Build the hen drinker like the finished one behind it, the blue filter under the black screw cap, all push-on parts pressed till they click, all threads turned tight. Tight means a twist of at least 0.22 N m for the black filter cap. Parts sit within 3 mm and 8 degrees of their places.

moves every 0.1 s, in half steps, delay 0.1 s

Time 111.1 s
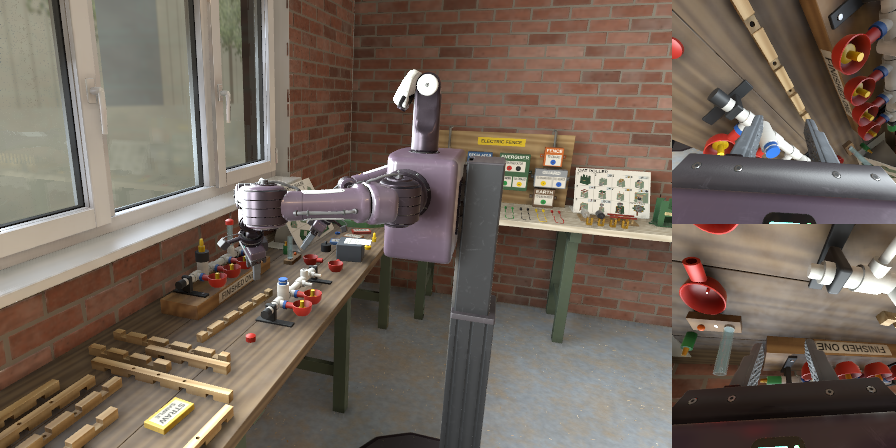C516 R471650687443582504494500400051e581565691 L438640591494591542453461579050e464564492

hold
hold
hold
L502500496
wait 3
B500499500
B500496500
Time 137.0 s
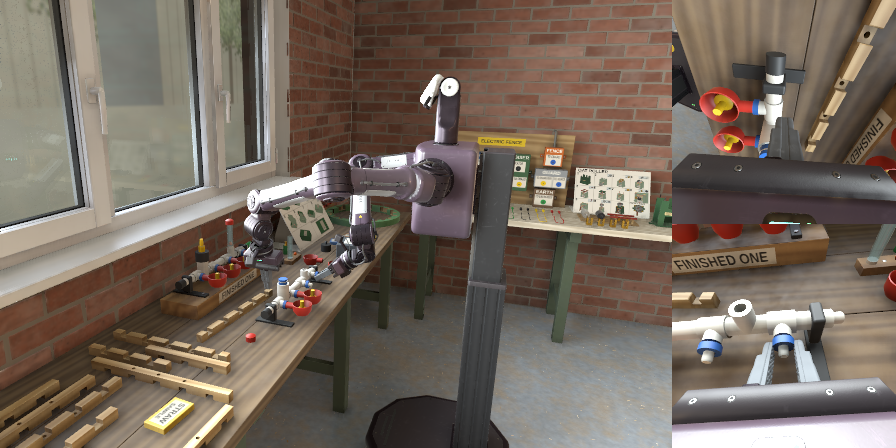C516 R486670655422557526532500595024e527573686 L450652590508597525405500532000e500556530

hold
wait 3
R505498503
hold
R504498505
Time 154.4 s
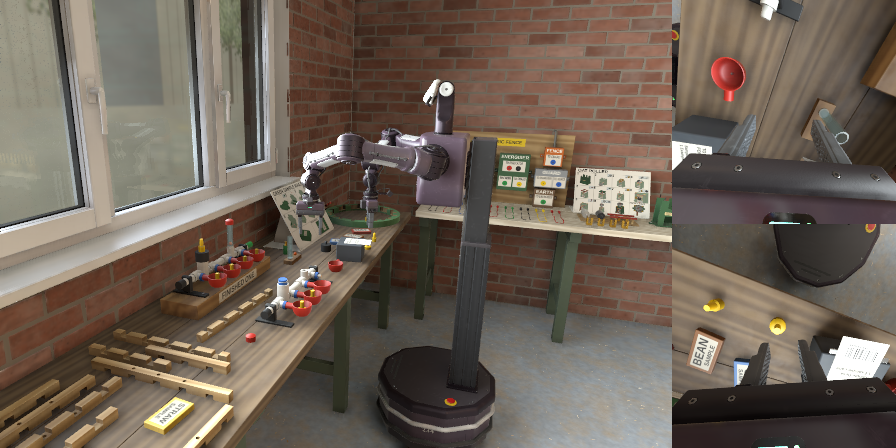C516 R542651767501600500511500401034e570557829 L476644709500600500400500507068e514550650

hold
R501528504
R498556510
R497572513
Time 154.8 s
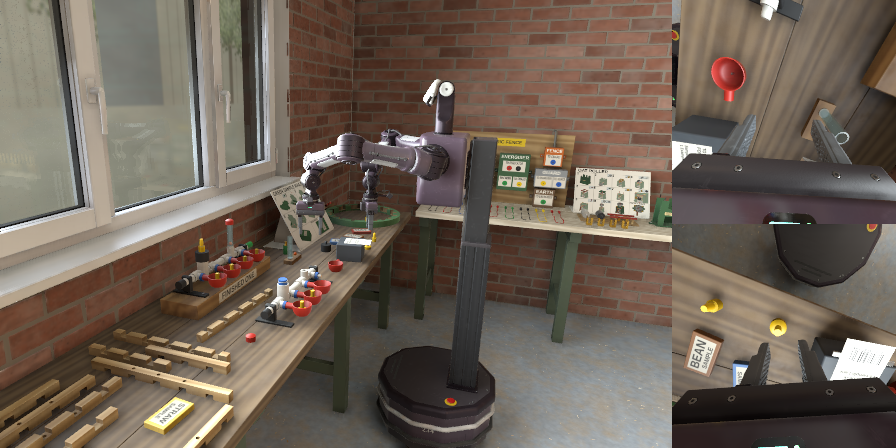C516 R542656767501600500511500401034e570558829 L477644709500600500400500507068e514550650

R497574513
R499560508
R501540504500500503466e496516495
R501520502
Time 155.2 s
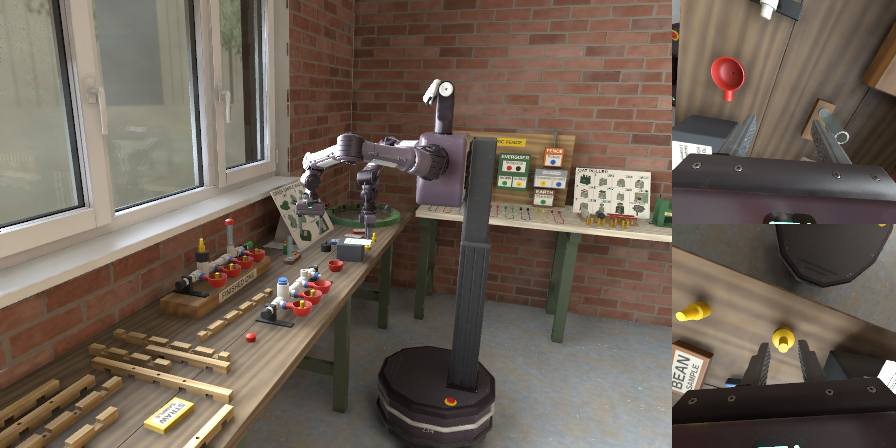C516 R541670769501600500511500401034e569567829 L476644709500600500400500507068e514550650

R502506499
hold
hold
hold
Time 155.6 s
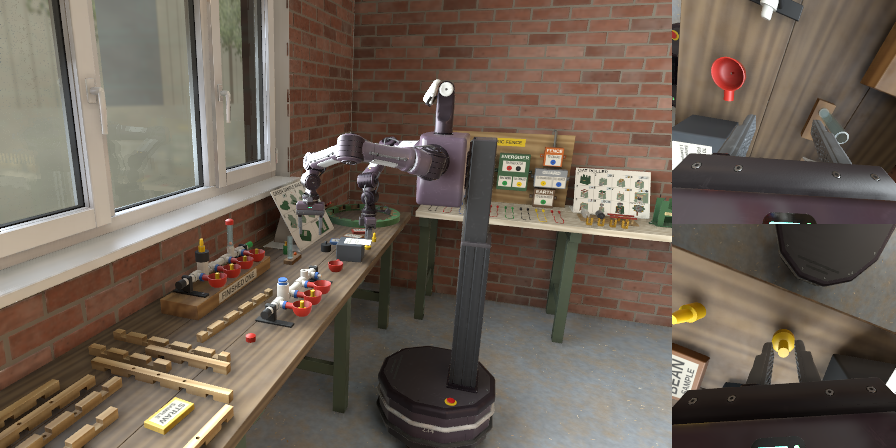C516 R541672769500600500511500401018e568568828 L476644709500600500400500507068e514550650

hold
hold
hold
R503478500
R503456503 L504500505
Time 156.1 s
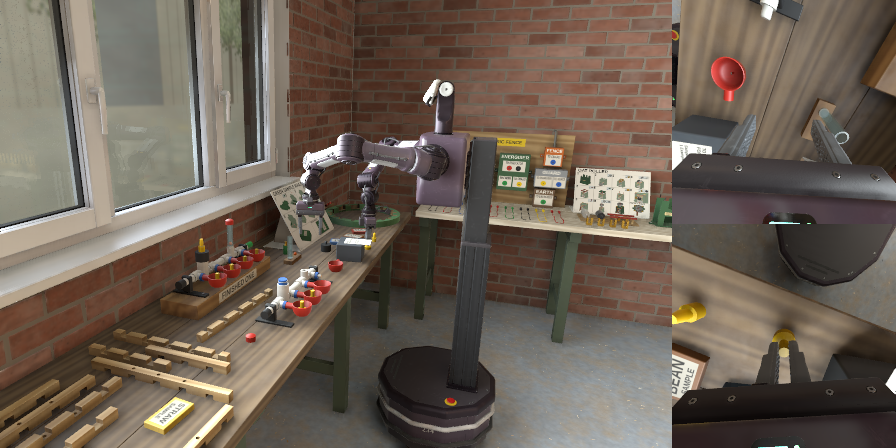C516 R541671769500600500511500401011e568568828 L476644709500600500400500507068e514550650

R506446516502496499500 L513504534
R508440532502492499500 L522510567
R511424551500490500500 L532516598
R515414565500488500500e564448543 L538522617
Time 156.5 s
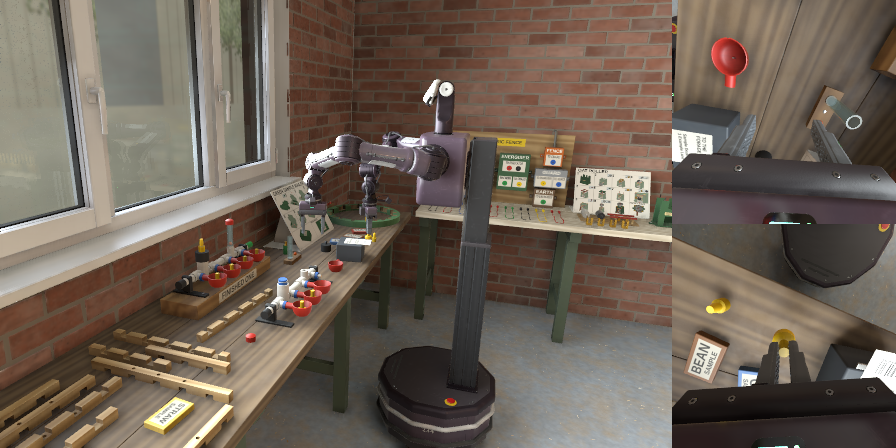C516 R542658774500600500515500401011e573561832 L479646719500600500400500507068e513551656

R518422581500486500500e577442543 L540528626
R520440596500484500500e587454539 L540536620
R521468607500486500500e599482540 L538546611
R522492611502486499500e595506536 L531550597
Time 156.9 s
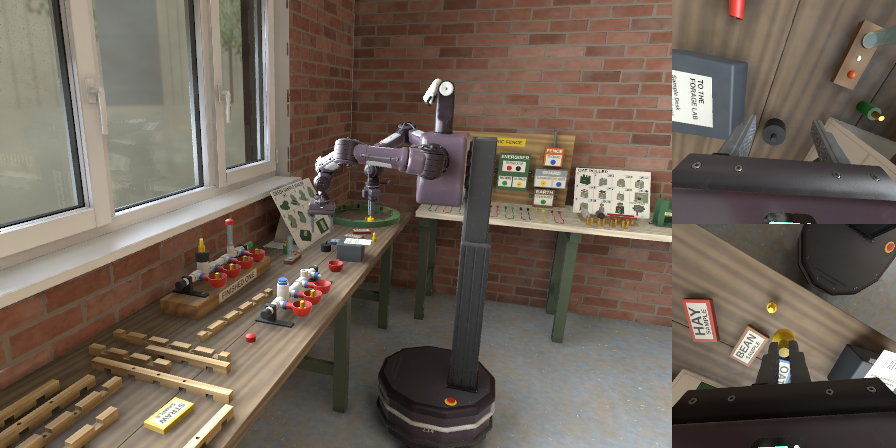C516 R546643797499600500527500404011e597550845 L489655749500600499400500507068e513559685

R520502606502486499500 L522540570
R520504593502488499500 L515528543
R514504567502492499500 L507514515
R508502540503496500500
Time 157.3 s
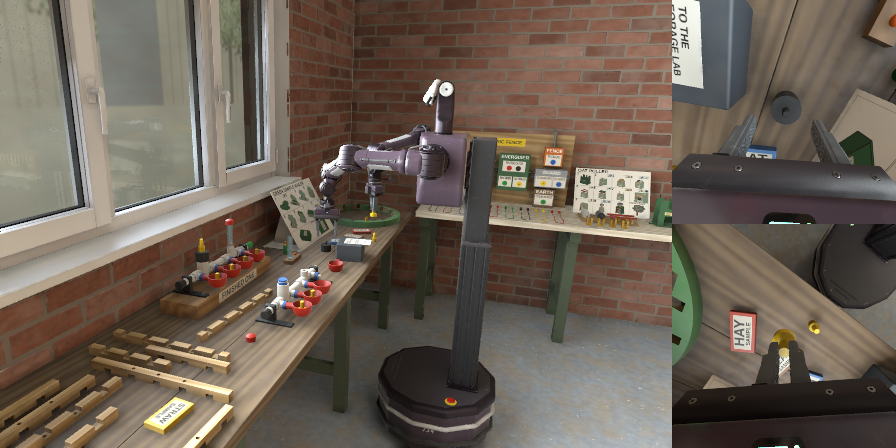C516 R550644816500600499535499406011e611553848 L493662761500600499400500507068e516564696

R504500517503498500500
R503500503
L502498499
hold
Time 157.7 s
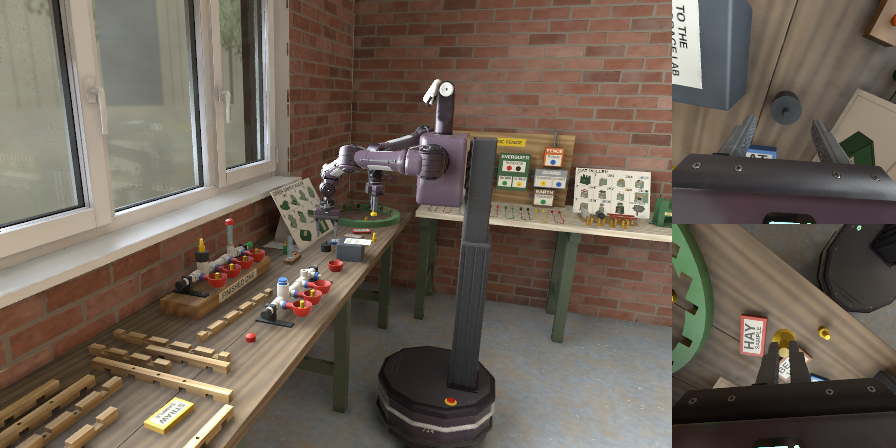C516 R551645820500600500536500407011e615554849 L493662761500600500400500507068e516564696

hold
hold
L501498494
R501498494 L501498492
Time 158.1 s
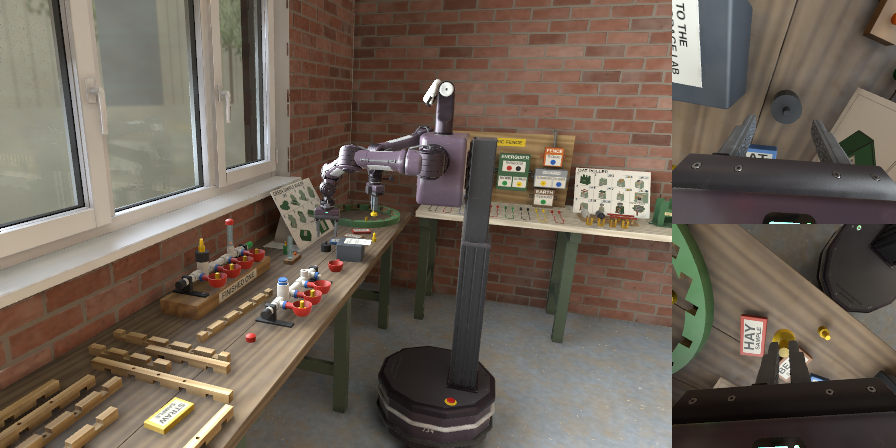C516 R551645820500600500536500407011e615555849 L493662761500600500400500507068e516564696

hold
R502498496
hold
hold
L499520496
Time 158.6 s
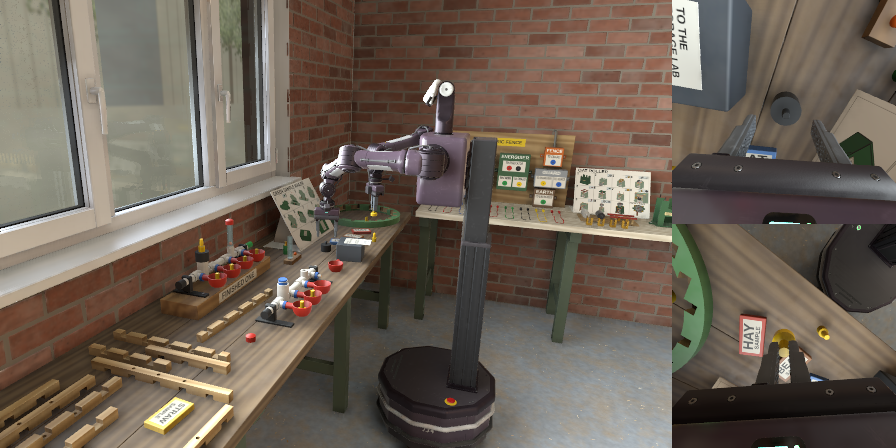C516 R551645820500600500536500407011e615554849 L493662760500600500400500507068e516564695

L496540495
L499548496
L500544497
L502538496
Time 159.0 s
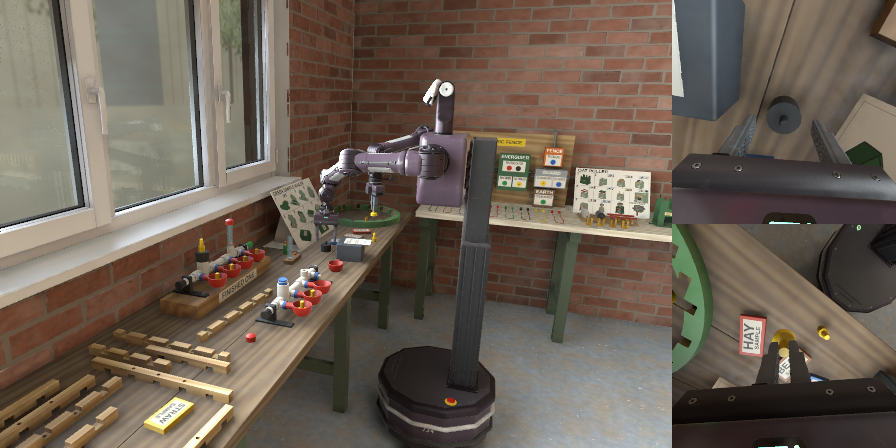C516 R551645820500600500536500407011e615554849 L492669760500600500400500507068e517569697

L503526497503500500460
L503514497503500500460e502506509
L502506496500500500460
hold
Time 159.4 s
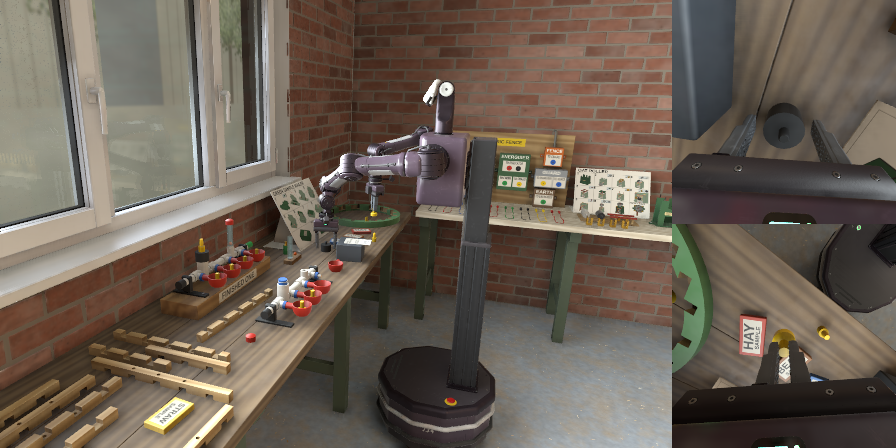C516 R551645820500600500536500407011e615554849 L492676760500600500400500507068e518572698

L502500496500500500460
L502500496500500500490
L502500496500500500490
L502500496500500500490
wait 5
L502478499
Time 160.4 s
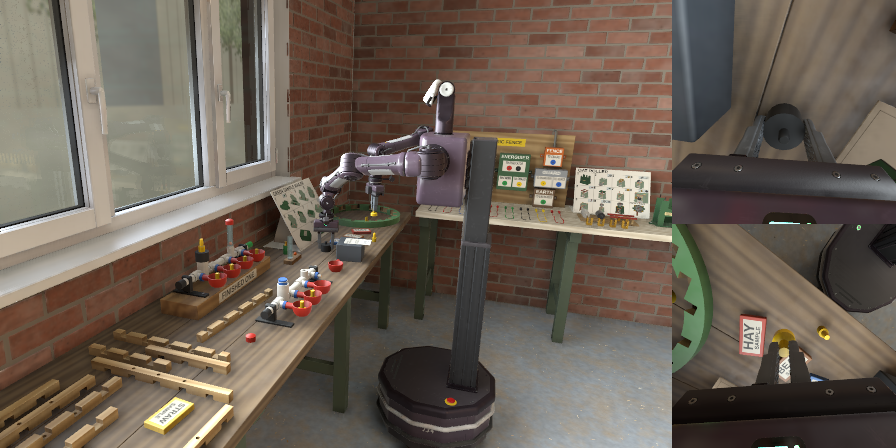C516 R551645820500600500536500407011e615554849 L492676760500600500400500507045e518572698

R499498493 L502456493500498500500
R495498465 L498446470500486500500
R487496435e447482489 L498444442500474500500
R479496406e422478482 L495432416500464500500
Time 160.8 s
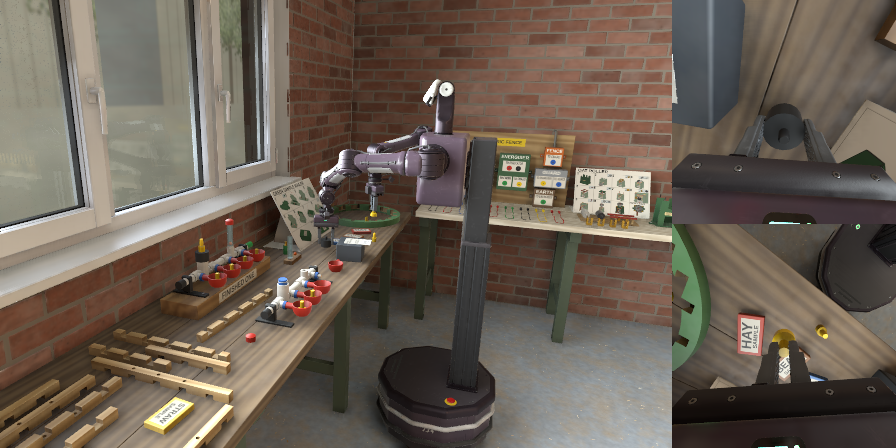C516 R550645817500600500536500407011e612554849 L492669757500600500400500503045e516568694

R472498385e403480471 L492424397500456500500e479456393
R473498377e394484460 L492426384502450499500e492446390
R473498377498500501500e395488449 L493434379502450499500e503440391
R474498378e395494439 L494446375499450498500e515452393
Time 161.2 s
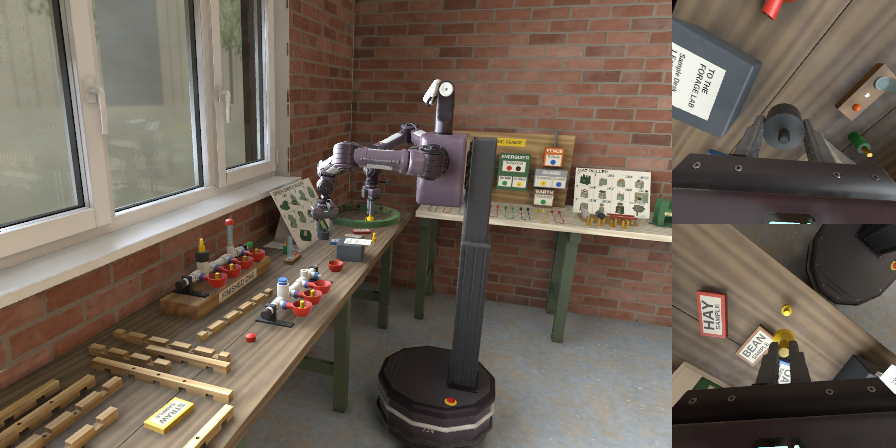C516 R543644790500600501536501407011e586549839 L489651733499600501406500466045e512554663

R473498380e399498428 L493458370499450498500e524470391
R471498378e404502419 L492470366499450498500e531488391
R472500375e412504410 L491478364499450498500e541484399
R473498377e423488398 L491480364499450498500e547486406
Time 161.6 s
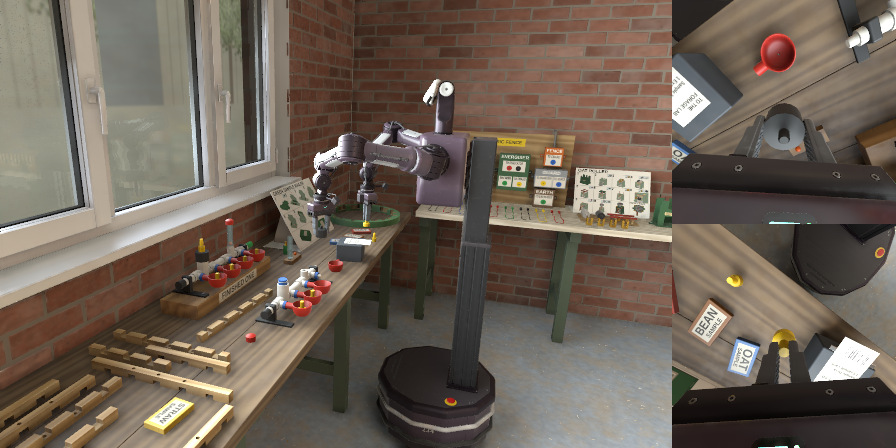C516 R537644767500600500536500407011e569548827 L487644708500600501423500436045e516550643

R476498380e435484390 L491478367500452500500e553500407
R476498390e450496399 L494480375498454501500e552510418
R478498401e460506411 L495484387497458500500e548512436
R485498429 L496486417499470498500e535510458
